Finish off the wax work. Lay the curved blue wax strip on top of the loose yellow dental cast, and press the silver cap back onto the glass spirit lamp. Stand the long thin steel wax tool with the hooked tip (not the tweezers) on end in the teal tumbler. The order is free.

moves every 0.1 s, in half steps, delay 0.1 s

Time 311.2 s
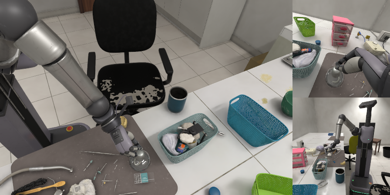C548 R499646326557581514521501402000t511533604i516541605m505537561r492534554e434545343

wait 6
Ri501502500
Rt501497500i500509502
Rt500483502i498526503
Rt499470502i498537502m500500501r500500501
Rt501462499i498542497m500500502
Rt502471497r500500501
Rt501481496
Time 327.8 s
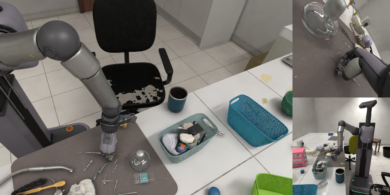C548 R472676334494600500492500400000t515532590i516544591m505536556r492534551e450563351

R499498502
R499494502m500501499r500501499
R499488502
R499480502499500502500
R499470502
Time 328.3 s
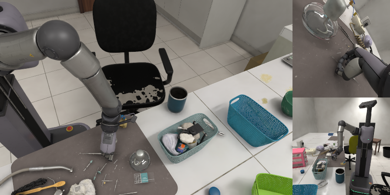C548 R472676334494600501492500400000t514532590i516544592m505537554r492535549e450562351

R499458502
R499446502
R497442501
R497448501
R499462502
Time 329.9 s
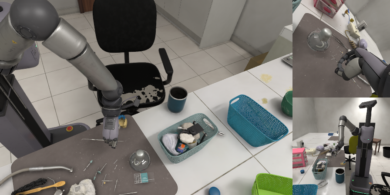C548 R478657339504600501493502400000t515532590i516544592m505537554r492536548e441549351

R573424566503500461500
R573424566503500461500e482468540
R575424567504500459500
R574426569504500459500
R576428570503498458500
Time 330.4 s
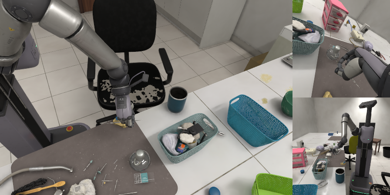C548 R494642352530595504494506400000t515532590i516544592m505537554r492536548e437542358

R576432570503498458500
R579434569503498458500
R580438570504500459500
R581442572505500457500
R582446575505500455500
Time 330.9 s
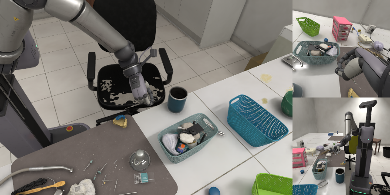C548 R511628365557582506497509400000t515532590i516544592m505537554r492536548e437539367

R584450576503498454500
R585458577503498454500
R587468578503498454500
R589478579504498452500
R587486578506498453500
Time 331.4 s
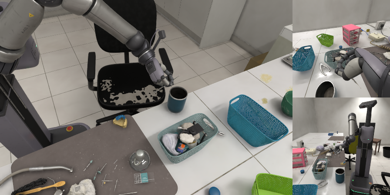C548 R530618380579560508500512401000t515532590i516544592m505537554r492536548e441544379

R579494571505498457500
R568498563504498463500
R550500546502500471500
R533500532502500480500
R517498519500500488500
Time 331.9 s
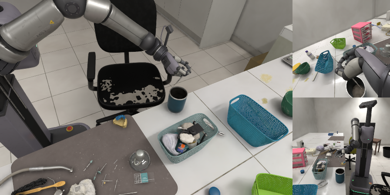C548 R546616394593536510505514401000t515532590i516544592m505537554r492536548e448557390

R507498508
hold
hold
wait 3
R496496500
hold
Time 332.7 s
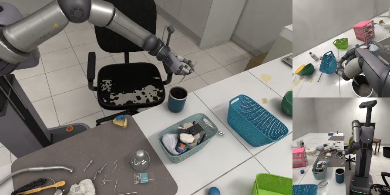C548 R549616396595531510506514401000t515532590i516544592m505537554r492536548e449560392

hold
hold
hold
R499502502497498496500
R499506502495494493500e498506515
R499516502490488485500
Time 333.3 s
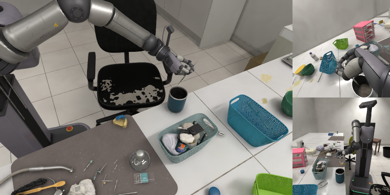C548 R549616396595530510506513401000t515532590i516544592m505537554r492536548e449560392

R501524503485484478500
R501536503483484477500
R500548504484484480500
R502560505490488485500
R503568504
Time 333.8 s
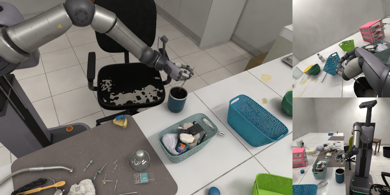C548 R549623397597519517517502402000t515532590i516544591m505537554r492536548e450566397

R503572502
R502572501
R500564500
R499556502
R497542501
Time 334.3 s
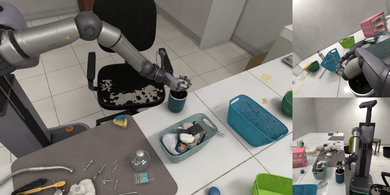C548 R550637397597517519519500402000t515532590i516544591m505537554r492536548e453578398

R497534501
R497520501
R497514501t501502500
Rt500501500i500499499
Rt500499500i500501500
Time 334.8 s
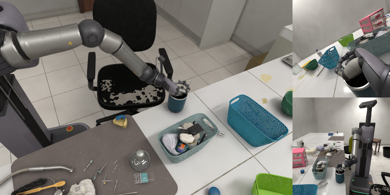C548 R550643397597517519519500402000t515532591i516544591m505537554r492536548e454585398

Rt500498500i500502500
Rt500496500i500504500
Rt500494500i499507500m500500501r500500501
Rt500493500i499509500m500499504r500499504
Ri499507500m500499506
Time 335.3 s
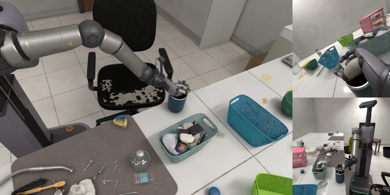C548 R550643397597517519519500402004t515527591i515550591m505537555r492536548e454585398

Rm500500505r500499504
Rm500500504r500499504
hold
Rm500500502
Rr500500501
hold
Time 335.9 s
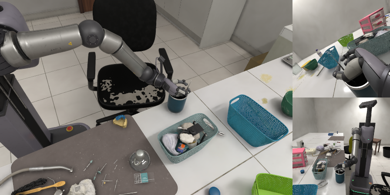C548 R550643397597517519519500402010t515523591i515555591m505536562r492534555e454585398

hold
R497492501
R496486500
R491474500
R485464498499500502500t499496500i499504500
R470450497498500508500t498490500i498510500
R454444493497500514500e476410507
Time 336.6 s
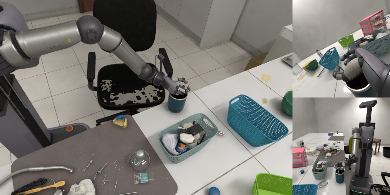C548 R549640397597517519519500402013t514521591i514557592m505536562r492534555e454582398

R433440488495500522500i499506500
R417442484494500527500
R416448483493500528500
R422454484494500527500
R440466489495500522500
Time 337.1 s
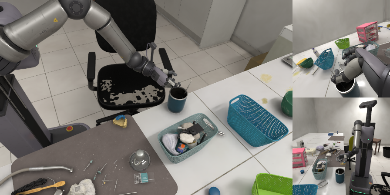C548 R535629394593533519520500402025t513513591i513565592m505537562r492534555e447561398

R458476493496500516500
R475488495
hold
hold
hold
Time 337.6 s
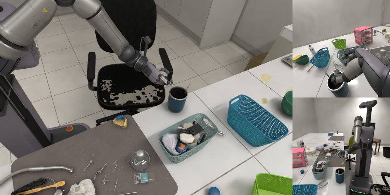C548 R528626393589542518520500402025t513513591i513565592m505537562r492534555e441551397

hold
hold
hold
hold
hold
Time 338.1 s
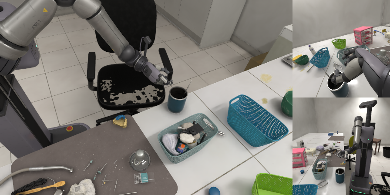C548 R528626393589542518520500402025t513513591i513565592m505537562r492534555e441551397

hold
hold
hold
hold
hold
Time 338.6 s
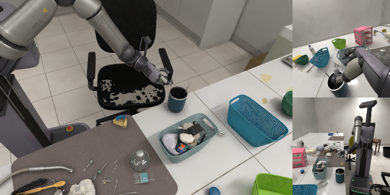C548 R528626393589542518520500402025t513513591i513565592m505537562r492534555e441551397

done
